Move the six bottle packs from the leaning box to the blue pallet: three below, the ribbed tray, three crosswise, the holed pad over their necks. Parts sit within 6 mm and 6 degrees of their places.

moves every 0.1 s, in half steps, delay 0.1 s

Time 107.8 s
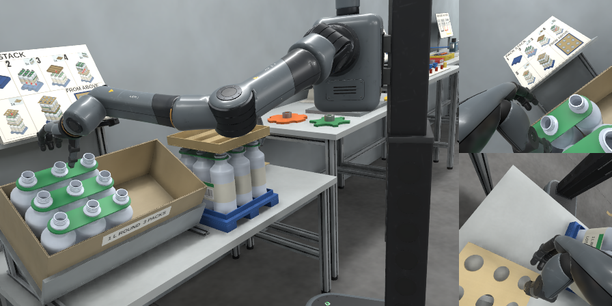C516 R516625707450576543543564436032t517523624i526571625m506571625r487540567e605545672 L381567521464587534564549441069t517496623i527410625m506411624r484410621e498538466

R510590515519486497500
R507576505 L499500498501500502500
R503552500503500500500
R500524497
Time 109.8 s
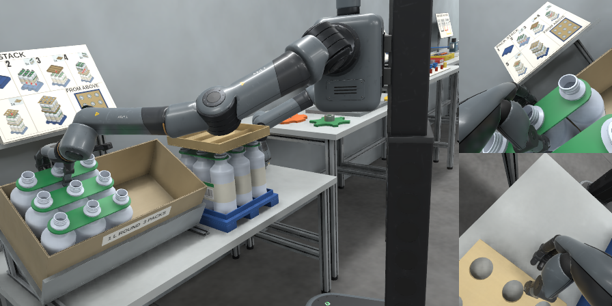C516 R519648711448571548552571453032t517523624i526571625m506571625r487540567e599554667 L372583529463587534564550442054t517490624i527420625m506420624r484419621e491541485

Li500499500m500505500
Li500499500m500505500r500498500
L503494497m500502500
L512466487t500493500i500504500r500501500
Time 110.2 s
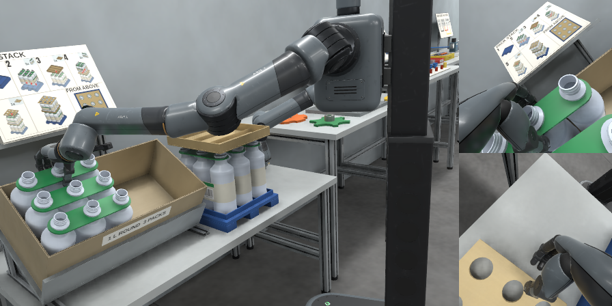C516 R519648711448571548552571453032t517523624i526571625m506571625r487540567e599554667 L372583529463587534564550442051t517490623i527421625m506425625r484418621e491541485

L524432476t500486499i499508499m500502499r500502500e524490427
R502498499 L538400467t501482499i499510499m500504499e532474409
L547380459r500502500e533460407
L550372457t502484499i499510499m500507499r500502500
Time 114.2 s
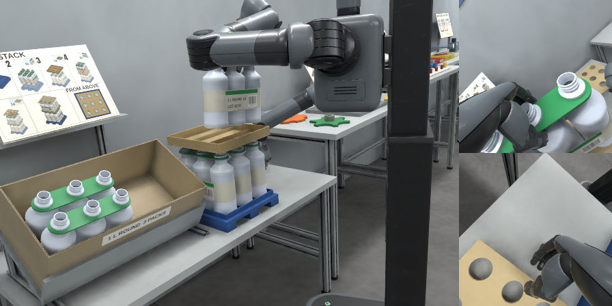C516 R519648711448571548552571453032t517523624i526571625m506571625r487540567e599555667 L501528619488599498574508433038t517483623i526426625m506430624r485423620e485508525

hold
L502498499499500498500
hold
hold
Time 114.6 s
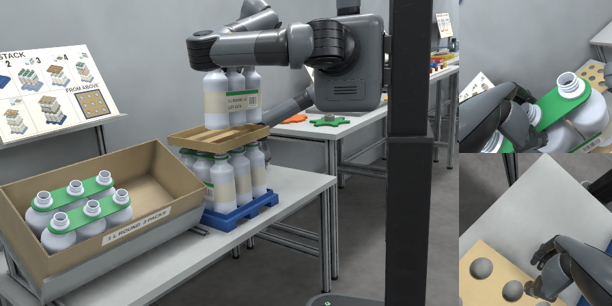C516 R519648711448571548552571453032t517523624i526571625m506571625r487540567e599554667 L501528619489599498574507433038t517483623i526426625m506430624r485423620e485508525

L506510492500500503500
L509522486501500504500
L506534489
L503542495t500486498i500510498m500503499r500500501
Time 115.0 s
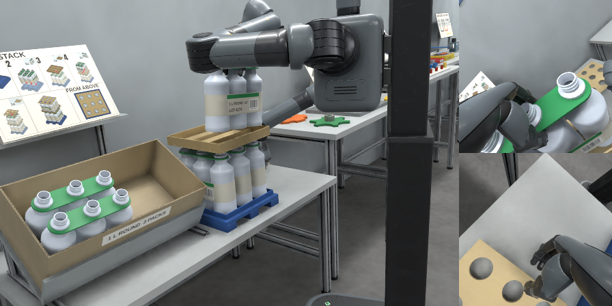C516 R519648711448571548552571453032t517523624i526571625m506571625r487540567e599554667 L502533617487599498574509433038t517483623i526426625m506430624r485423620e484511523

L501530502
L504512505
L498508494505500496500r500502500
L487516482511500491500
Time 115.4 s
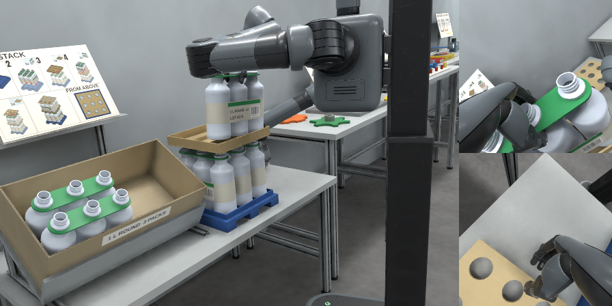C516 R519648711448571548552571453032t517523624i526571625m506571625r487540567e599554667 L502537618487599499574509433038t516482623i526426624m506430624r485423621e484513523

L480526477512500489500
L483532480509500492500
L491522489506500495500
hold
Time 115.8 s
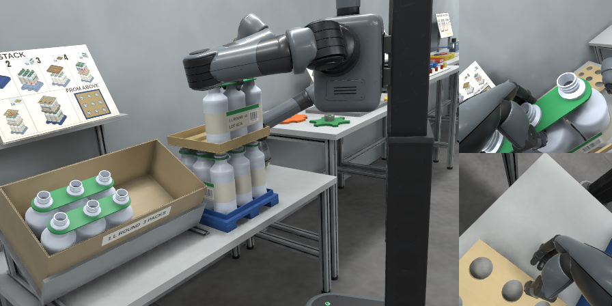C516 R519648711448571548552571453032t517523624i526571625m506571625r487540567e599554667 L499543614494600506575509434038t516482623i526427624m506430624r485423621e483519514

hold
L500502500
hold
Lt502489499i500507499m500502500
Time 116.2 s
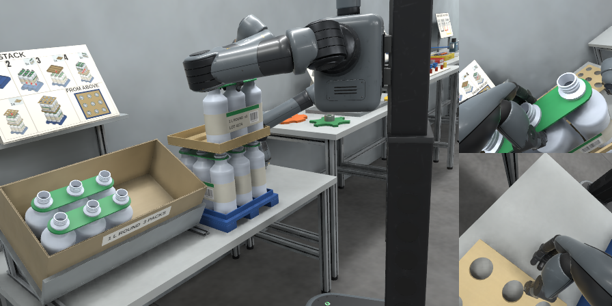C516 R519648711448571548552571453032t517523624i526571625m506571625r487540567e599554667 L499543614494600507575509434037t516482623i526427624m506430624r485423621e483520513

L500504500t501496500i500502500m500501500r500501500
Lt500501500i500499500m500499500r500499500
Lt500501500i500499500m500499500r500498500
Lt500502500i500499500m500498500r500497500
Lt500502500i500498500m500497500r500497500
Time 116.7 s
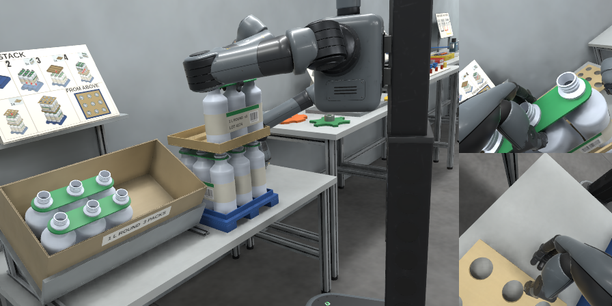C516 R519648711448571548552571453032t517523624i526571625m506571625r487540567e599554667 L499543614494600507574509434041t516484623i526424624m506429624r485422621e483520513

Lt500506500i501495500m500493500r500495500
Lt501513500i501488500m500486500r499490500
Lt501514500i501488500m500485500r499491500
Lt501507500
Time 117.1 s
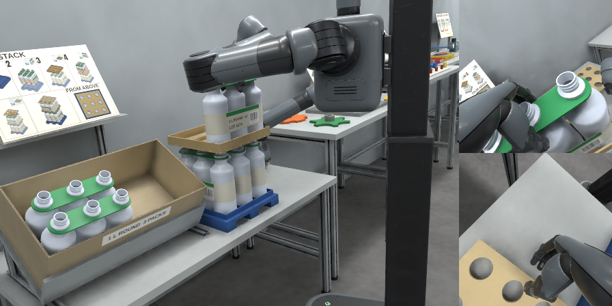C516 R519648711448571548552571453032t517523624i526571625m506571625r487540567e599554667 L499544614494600507574509434059t516493623i527416625m506418624r484414622e483520513

Lt500501500
hold
L500494500
L500466500
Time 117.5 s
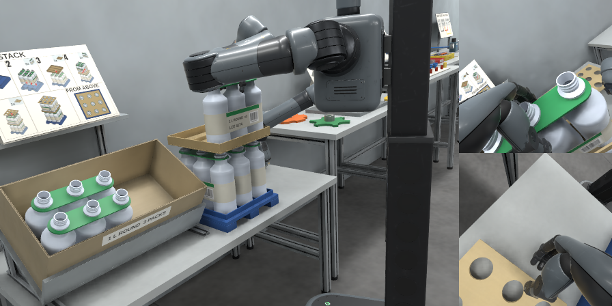C516 R519648711448571548552571453032t517523624i526571625m506571625r487540567e599554667 L499544614494600507574509434070t517497623i527411624m506411624r484411621e483520513

L499436498
L493418492e497460503
L486414481500502500500e496458493
L462434451503504497500e495480451
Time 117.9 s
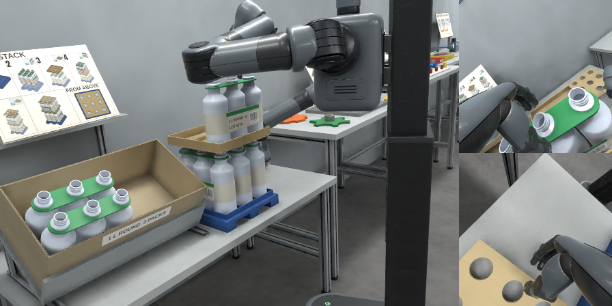C516 R519648711448571548552571453032t517523624i526571625m506571625r487540567e599554667 L498529613494600507574509434069t517496623i527411624m506411624r484411621e483515514

L439462421505504496500e497506405
L422478401505504496500
L418488396506504498500
L416496398507504499500
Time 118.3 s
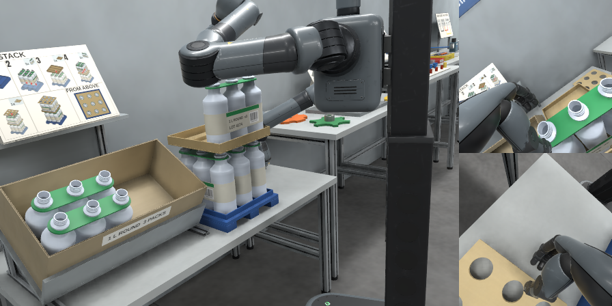C516 R519648711448571548552571453032t517523624i526571625m506571625r487540567e599554667 L482521593497599512572510431069t517496623i527411624m506411624r484411621e484516489

L416502401506504500500
L413512400504502502500
L412520402505500503500
L410530403507500505500
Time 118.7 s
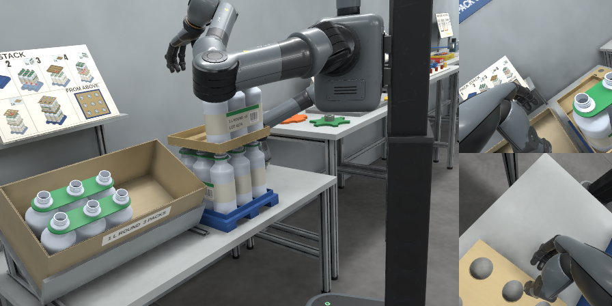C516 R519648711448571548552571453032t517523624i526571625m506571625r487540567e599554667 L465522574497599516570514430069t517496623i527411624m506411624r484411621e491520470

L411536407507500508500
L413546412505500509500
L412552415506498510500
L416560419508496512500
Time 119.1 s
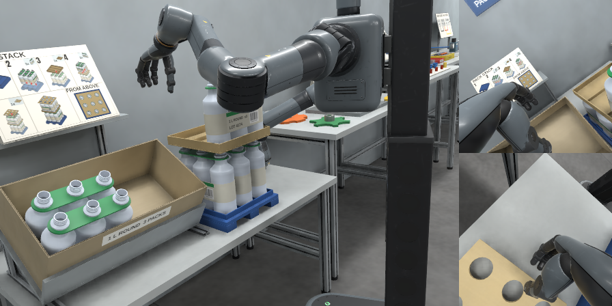C516 R519648711448571548552571453032t517523624i526571625m506571625r487540567e599554667 L445531554491597521569521431069t517496623i527411624m506411624r484411621e504523453

L416566422506496513500
L417568423506496513500
L417572423506496513500
L417574426507496515500
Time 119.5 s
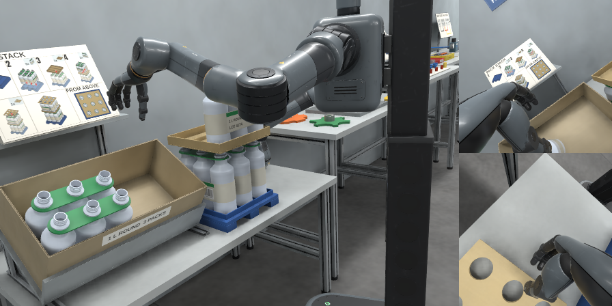C516 R519648711448571548552571453032t517523624i526571625m506571625r487540567e599554667 L426545536481595526568532434069t516496623i527411624m506411624r484411621e513528446

L417572426507496515500
L419570425507496515500
L419572425506496513500
L421574431506496513500
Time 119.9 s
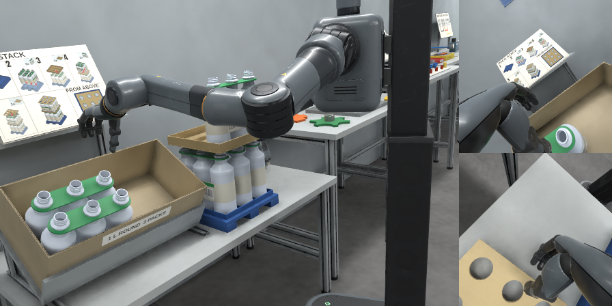C516 R519648711448571548552571453032t517523624i526571625m506571625r487540567e599554667 L408561520471590531566543438069t516496623i527411624m506411624r484411621e516535447

L426572442505496512500
L443562468502496509500
L464548492500498506500
L483526502
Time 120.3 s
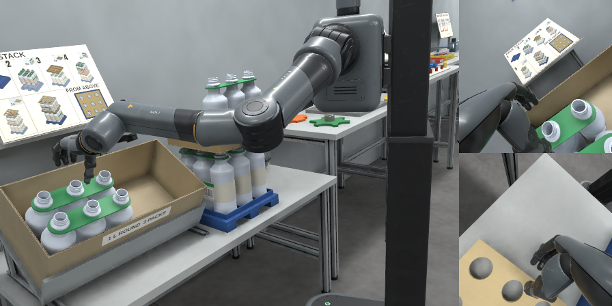C516 R519648711448571548552571453032t517523624i526571625m506571625r487540567e599554667 L393576510464587533564549441069t516496623i527411624m506411624r484411621e511544454

L497506503
hold
hold
hold
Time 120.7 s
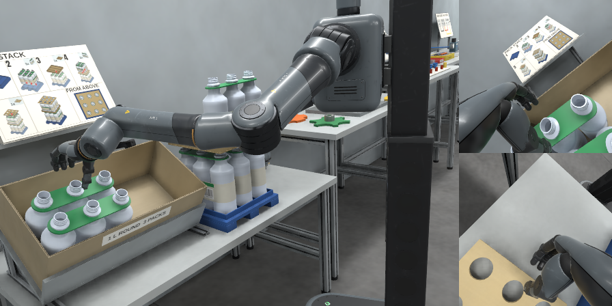C516 R519648711448571548552571453032t517523624i526571625m506571625r487540567e599554667 L392578510463587533564550441069t516496623i527411624m506411624r484411621e510545457

hold
hold
L500498500
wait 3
L491522508503500500500
L482544516504500502500
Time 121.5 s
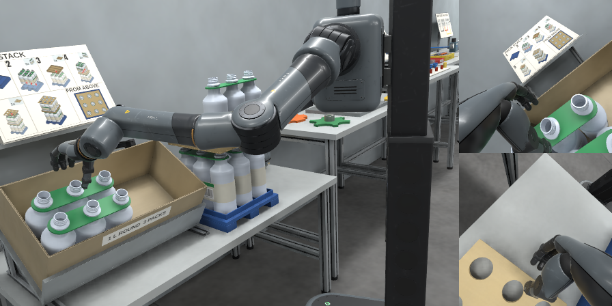C516 R519648711448571548552571453032t517523624i526571625m506571625r487540567e599554667 L392578510463587533564549441069t516496623i527411624m506411624r484411621e510545457

L477554520
L477554520t500496500i500504500m500503500r500502500
L483542517t500493500i499506500m500505500r500504500
L489528512i499506500m500505500
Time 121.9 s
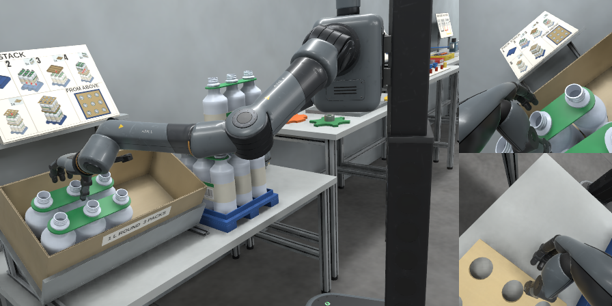C516 R519648711448571548552571453032t517523624i526571625m506571625r487540567e599554667 L387589515463586535564551442068t516496623i527411624m506411624r484411621e506550465

L494516505t500494500i499506500m500505500r500504500
L496508501t501500500i499505500m500505500r500505500
L498504501t500501500i500505500m500505500
Li500505500m500505500r500505500
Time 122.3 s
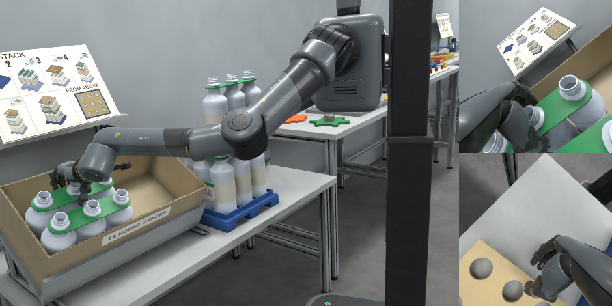C516 R519648711448571548552571453032t517523624i526571625m506571625r487540567e599554667 L386593516462586535564551442055t517490623i527419624m506418624r484416621e504552469

Li500505500m500505500r500505500
Li500499500m500505500r500505500
Lm500505500r500506500
L500496497m500505500r500501499
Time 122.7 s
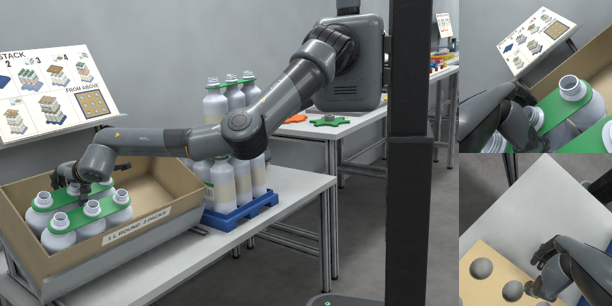C516 R519648711448571548552571453032t517523624i526571625m506571625r487540567e599554667 L385593517462586535564551442052t517491623i526423625m506424624r485422621e504552470

L502472496499500496500m500505500e498480483
L505442496495500494500t500494500i500503500m500499500r500501499
L506410495493500492500t501487500i500506500m500500499
L508390493491500489500t501481499i499509499m500502499
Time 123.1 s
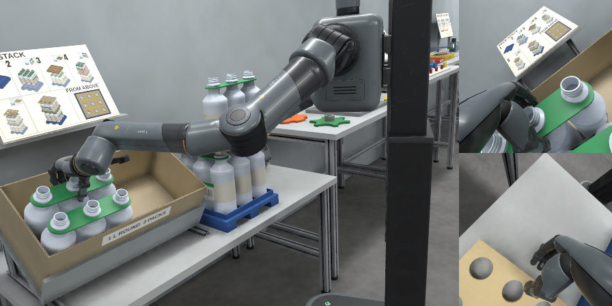C516 R519648711448571548552571453032t517523624i526571625m506571625r487540567e599554667 L386587516465588533565548441051t516492623i526421625m506427625r485423621e504548466

L506380492489500488500m500505499r500502500
L506378492489500488500t501483498i499509499m500507499r500503500
L508384493489500488500i499509499
L508390493491500489500r500504500
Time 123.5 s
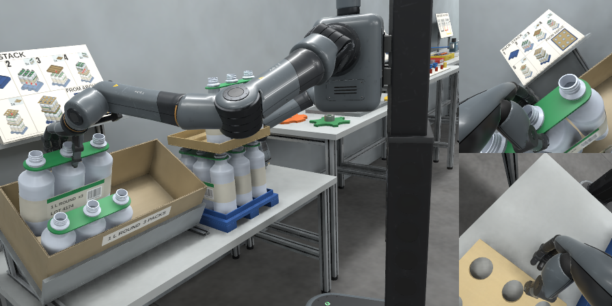C516 R519648711448571548552571453032t517523624i526571625m506571625r487540567e599554667 L388563514473593526569538438045t517487624i526424624m506427624r485423621e501536461

L506414495493500492500t501485498i499510499m500505499r500504500e486452499
L505440496495500494500
L500468497i499510499r500504499
L499490498
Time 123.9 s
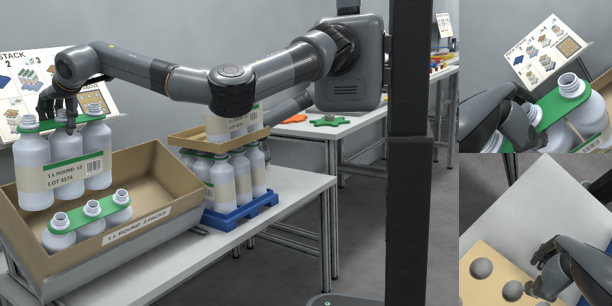C516 R519648711448571548552571453032t517523624i526571625m506571625r487540567e599554667 L389543513479596520571529436039t517483623i526426625m506431624r485426621e498525461

hold
hold
L516492531497500500500
L531484566495500497500
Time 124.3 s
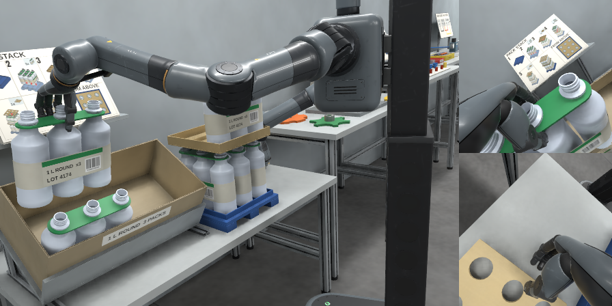C516 R519648711448571548552571453032t517523624i526571625m506571625r487540567e599554667 L389543512479596520571529436039t517484623i526426625m506431624r485427620e498525461

L543476595492502494500
L553472618491502492500
L559472623490502495500
L565470624490502495500
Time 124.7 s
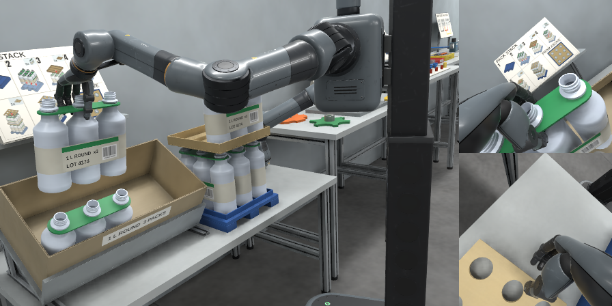C516 R519648711448571548552571453032t517523624i526571625m506571625r487540567e599554667 L398539531484598515572522434038t517483623i526426625m506431624r485427620e496524463

L566470618492502494500
L568470618495502494500e471484549
L569470615493500495500
L571470616493500495500
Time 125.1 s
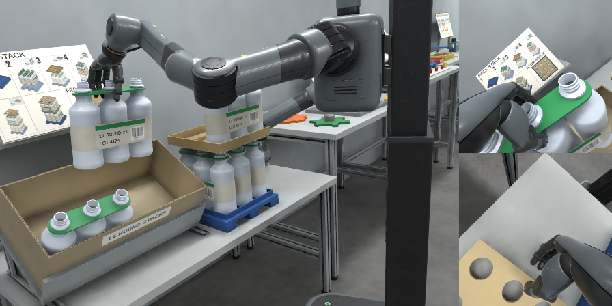C516 R519648711448571548552571453032t517523624i526571625m506571625r487540567e599554667 L412533558488599509572515432038t517483623i526426625m506431624r485427620e490522473

L579474615496502495500
L582480609497502497500
L589484605496502498500
L595488600
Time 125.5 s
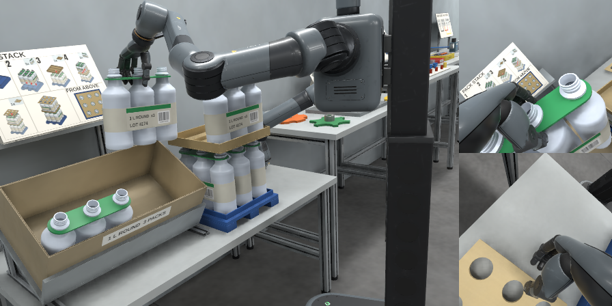C516 R519648711448571548552571453032t517523624i526571625m506571625r487540567e599554667 L429527583491599505572510431038t517483623i526426625m506431624r485427620e484520487

L598492598
L601496595t500487498r500501501e494488569
L601496592
L604496592
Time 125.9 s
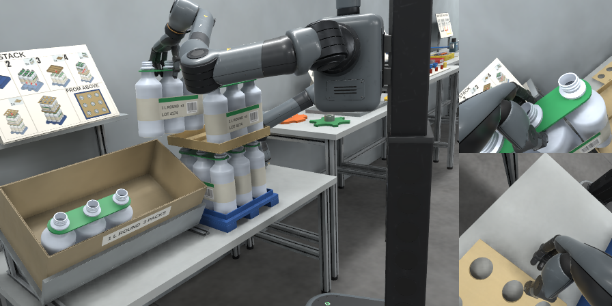C516 R519648711448571548552571453032t517523624i526571625m506571625r487540567e599554667 L451526604491600503572509431038t517483623i526426625m506431624r485427621e482518503

L601496592i500509498r500504499
L599498589
L583504574
L564512555
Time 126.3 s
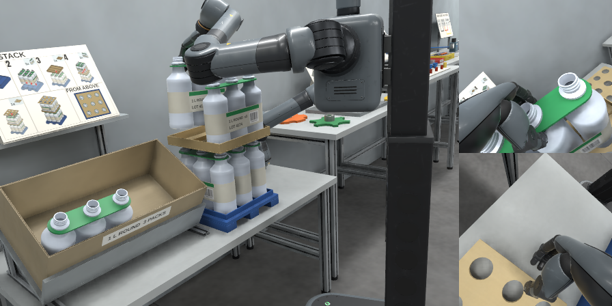C516 R519648711448571548552571453032t517523624i526571625m506571625r487540567e599554667 L473525625491600503572508431038t516484623i526427624m506431624r485427621e484516522

L538524531
L516532512e504510507
L505522503e500506497
L500506500
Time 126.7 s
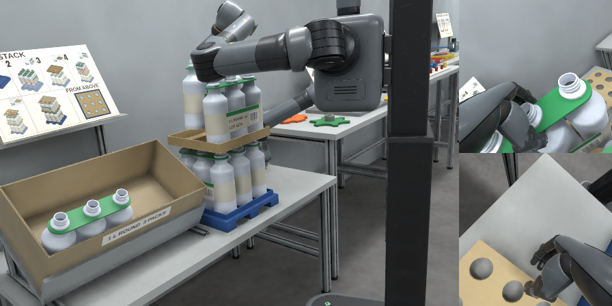C516 R519648711448571548552571452032t517523624i526571625m506571625r487540567e599554667 L483530633491600503572508431038t516484623i526427624m506431624r485427621e487516530

hold
hold
Lt502486499r500502500
hold
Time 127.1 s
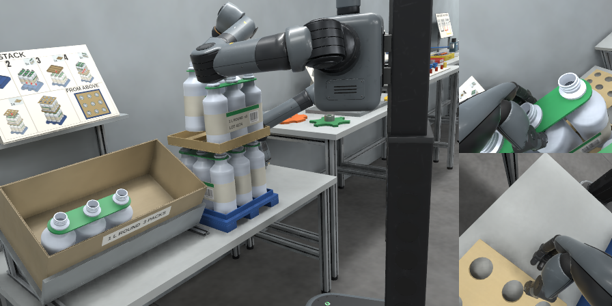C516 R519648711448571548552571453032t517523624i526571625m506571625r487540567e599554667 L483531633491600503572509431038t516484623i526427624m506431624r485427621e487517530

L500498497
hold
hold
hold
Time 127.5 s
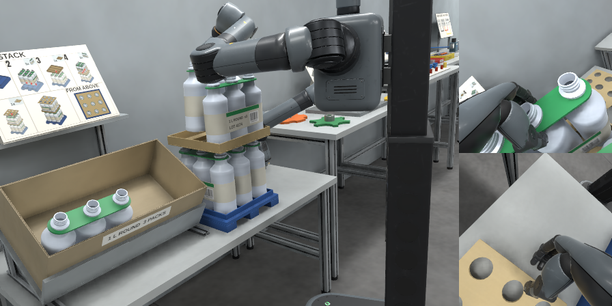C516 R519648711448571548552571453032t517523624i526571625m506571625r487540567e599554667 L483531633491600503572509431038t517484623i526427624m506431624r485427621e486517529

L509502492499498498500
L515508487
L511520491497498500500
L505528496
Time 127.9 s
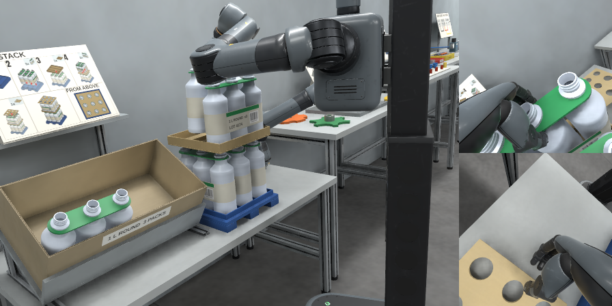C516 R519648711448571548552571453032t517523624i526571625m506571625r487540567e599554667 L484533631492600503572508431038t517484623i526427624m506431624r485427621e486517529

L503520503
L504510505
L499510498503500497500
L492518488508500493500
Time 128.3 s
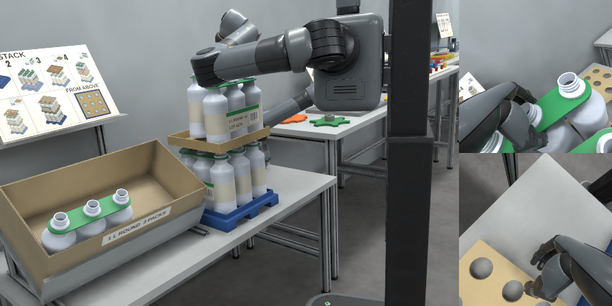C516 R519648711448571548552571453032t517523624i526571625m506571625r487540567e599554667 L485537632492600502573507432038t517484623i526427624m506431624r485427621e487519529

L487526482509500492500
L488530484508500493500
L492520491
hold
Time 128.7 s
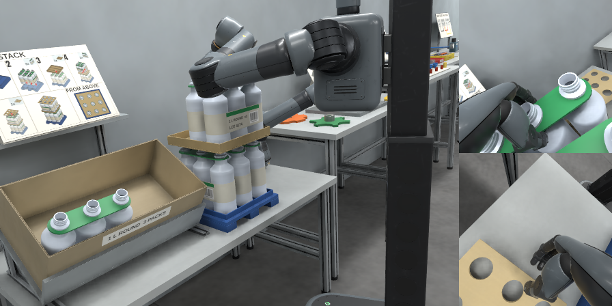C516 R519648711448571548552571453032t517523624i526571625m506571625r487540567e599554667 L483543629497600508573507432038t517483623i526427624m506431624r485427621e486525523

hold
Lt501493499i500504499m500502499r500501500
Lt501500500i500501500m500501500r500501500
Lt500501500i500499500m500499500r500499500
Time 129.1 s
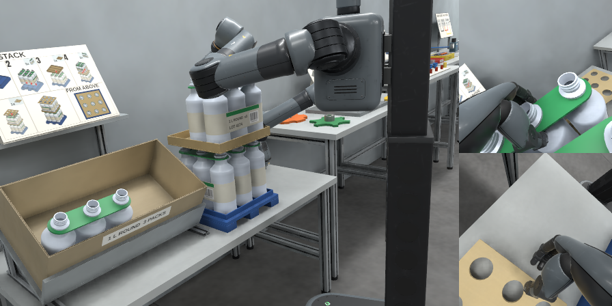C516 R519648711448571548552571453032t517523624i526571625m506571625r487540567e599554667 L483543629497600508573507432039t517484623i526426624m506431624r485427621e486526523

Lt500501500i500498500m500498500r500498500
Lt500501500i500498500m500497500r500497500
L500500500t500502500i500498500m500497500r500497500
Lt500508500i501491500m500487500r499490500
Lt500512500i501487500m500483500r499486500
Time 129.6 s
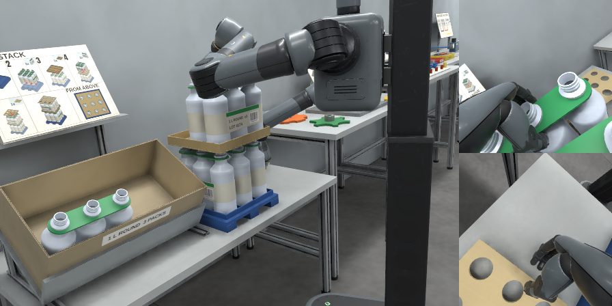C516 R519648711448571548552571453032t517523624i526571625m506571625r487540567e599554667 L483543629497600508573507432045t517487623i526423624m506427624r485423621e486526523

Lt500509500
Lt500504500
Lm500497500
Lt500499500
L500482500
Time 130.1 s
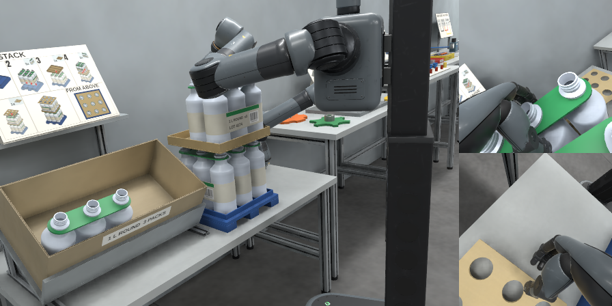C516 R519648711448571548552571453032t517523624i526571625m506571625r487540567e599554667 L483543629497600508573507432069t517497623i527411624m506411624r484410621e486526523

L500450500
L498426494e494460505
L495416485
L485430458501500502500
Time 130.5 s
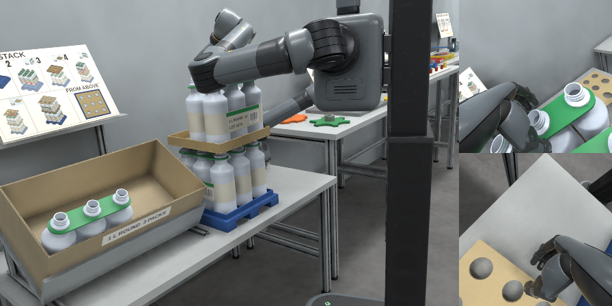C516 R519648711448571548552571453032t517523624i526571625m506571625r487540567e599554667 L482534629497600508573507432069t517496623i527411624m506410624r484410621e485521524

L469464421
L455490391503502503500
L449500375503502503500
L448506370503502503500e508528372
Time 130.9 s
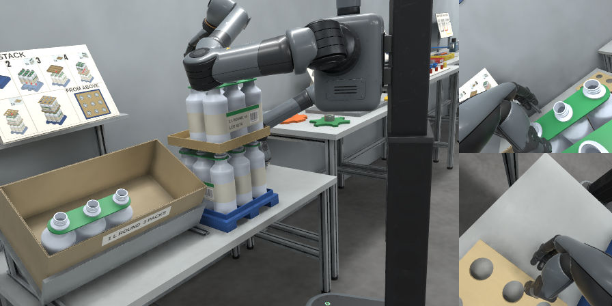C516 R519648711448571548552571452032t517523624i526571625m506571625r487540567e599554667 L476524614495599509572510432069t517496623i527411624m506410624r484410621e483520511

L446512374504502505500e521524365
L445520376502500506500
L443526377502500506500
L441534377505500506500
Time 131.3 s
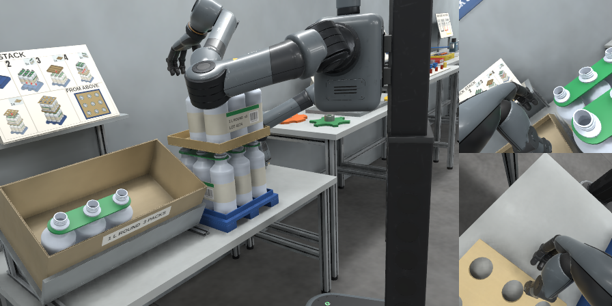C516 R519648711448571548552571453032t517523624i526571625m506571625r487540567e599554667 L464526586491599513571515432069t517496623i527411624m506410624r484410621e487526482

L440540380505500506500
L440546385504500507500
L438552389505498509500
L439558394506498510500
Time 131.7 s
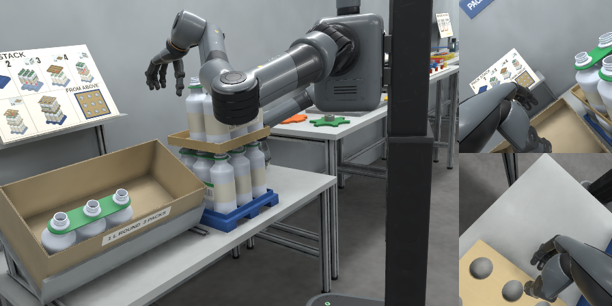C516 R519648711448571548552571453032t517523624i526571625m506571625r487540567e599554667 L451535560486598517570522432069t517496623i527411624m506410624r484410621e503530456

L439566397506498510500
L437572401508498509500
L437576403508498509500
L436578405506498510500
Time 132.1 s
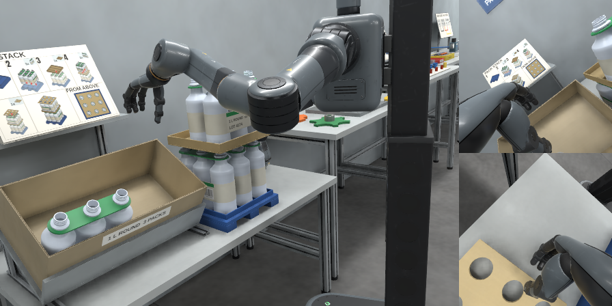C516 R519648711448571548552571453032t517523624i526571625m506571625r487540567e599554667 L437549537479595523569531434069t517496623i527411624m506410624r484410621e520533443

L437578406506498510500
L437580406508498509500
L437580406509498511500
L437578409508496512500
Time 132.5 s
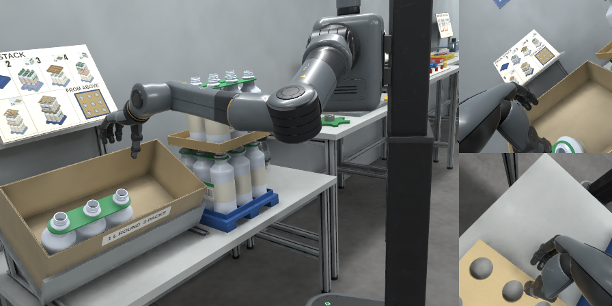C516 R519648711448571548552571453032t517523624i526571625m506571625r487540567e599554667 L422566516472592528567540437069t517496623i527411624m506410624r484410621e528537440

L436578415506496510500
L446572438505498509500
L461564470
L478544493500500503500
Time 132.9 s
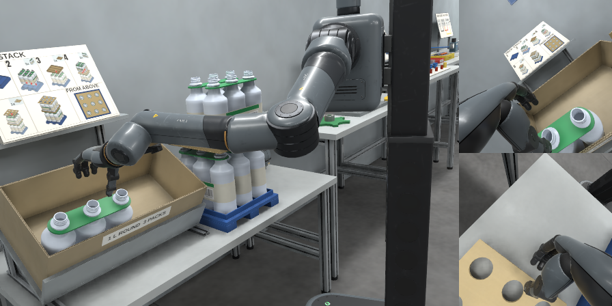C516 R519648711448571548552571453032t517523624i526571625m506571625r487540567e599554667 L409583499464587534565549442069t517496623i527411624m506410624r484410621e526546445

L492520499
hold
hold
hold
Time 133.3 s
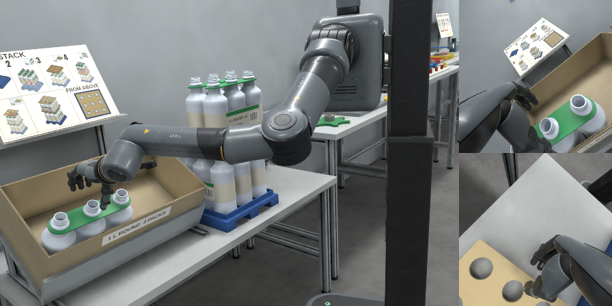C516 R519648711448571548552571453032t517523624i526571625m506571625r487540567e599554667 L406589498463587534564550442069t517496623i527411624m506410624r484410621e524550449

L490520506
L479542516
L476554521
L476554521t500497500i500505500m500503500r500502500
